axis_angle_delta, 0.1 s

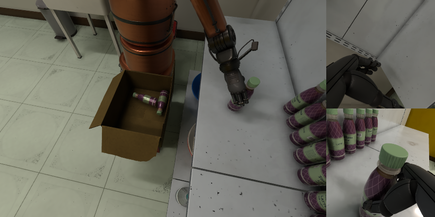R 550 -608 726, 58 5 -81, 10 -100 0, 43, tips 14 12 105, 17 66 105, 3 68 105, -11 65 102. L 427 -46 890, 0 0 -100, -100 0 0, 81, tips 13 10 103, 18 -89 104, 3 -89 105, -11 -90 102. Camera 322 -978 1191, -10 48 -87, 98 20 0

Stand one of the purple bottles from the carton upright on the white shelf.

right position: 0.0 0.0 0.0; rotation: 0.52 0.85 0.09 0.1; gripper: 4.7; thumb: 0.1 -0.3 0.0; index: 0.0 0.4 0.0; middle: 0.0 0.3 0.0; ring: 0.0 0.4 0.0
left position: 0.0 0.0 0.0
